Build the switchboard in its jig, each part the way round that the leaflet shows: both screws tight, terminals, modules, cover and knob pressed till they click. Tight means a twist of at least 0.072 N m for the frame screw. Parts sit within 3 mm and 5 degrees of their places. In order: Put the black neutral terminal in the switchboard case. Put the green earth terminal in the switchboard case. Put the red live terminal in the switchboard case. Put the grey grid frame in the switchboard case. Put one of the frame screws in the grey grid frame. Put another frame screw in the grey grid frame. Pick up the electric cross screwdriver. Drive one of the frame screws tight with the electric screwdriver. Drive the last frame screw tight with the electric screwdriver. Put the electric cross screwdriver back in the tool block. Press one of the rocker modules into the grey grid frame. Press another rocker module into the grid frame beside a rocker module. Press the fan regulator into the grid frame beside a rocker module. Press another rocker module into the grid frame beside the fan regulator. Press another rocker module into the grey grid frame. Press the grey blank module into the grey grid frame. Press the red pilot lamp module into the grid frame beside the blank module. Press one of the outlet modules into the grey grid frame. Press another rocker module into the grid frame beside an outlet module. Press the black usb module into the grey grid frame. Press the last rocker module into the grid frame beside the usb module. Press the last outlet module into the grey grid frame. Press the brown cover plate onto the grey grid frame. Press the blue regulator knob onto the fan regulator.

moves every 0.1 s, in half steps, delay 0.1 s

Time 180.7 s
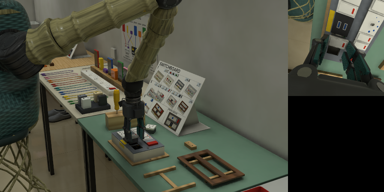C519 R487676627501600500589499545044e517524561

R497510500
R497510500e506514497
R499510501
R500512500
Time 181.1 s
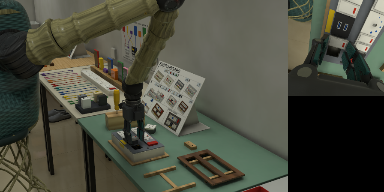C519 R487679627500600500589500545044e518526561

R500510500
R500512500
R500512500
R500512500
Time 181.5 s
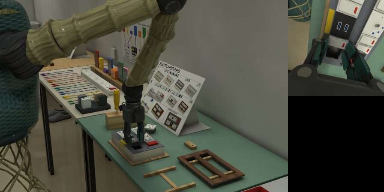C519 R487681627501600500589499545044e519528562

R500514500
R500516500
R500518500
R500520500499500501500
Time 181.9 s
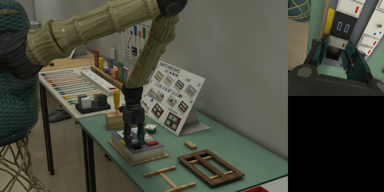C519 R487683627501600501589499545044e520529562

R500518500
R500522500
R500500500
hold
